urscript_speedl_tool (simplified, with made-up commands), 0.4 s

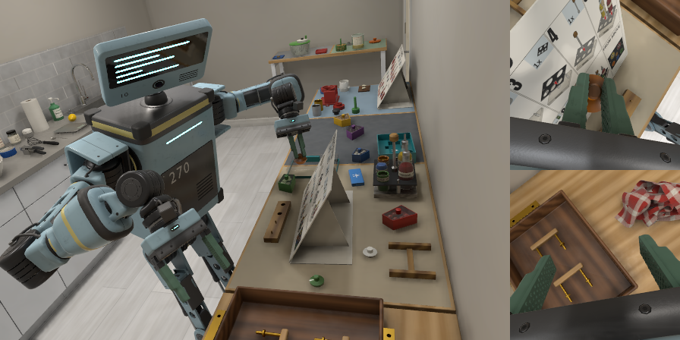R -182 483 544, 46 77 -44, -68 -1 -73, 90. L 51 541 1126, 9 78 -62, -99 0 -15, 15. Base. Camera 1682, -8 45 89, 98 17 0

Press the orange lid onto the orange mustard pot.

right: speedl(in_tool([0.000, 0.000, 0.000, 0.00, 0.00, 0.00]), a=5)
right: rq_move(47)
left: speedl(in_tool([-0.020, -0.209, -0.117, 0.39, 0.01, -0.47]), a=5)
left: rq_move(238)
set_base([0.000, 0.000, 0.000])
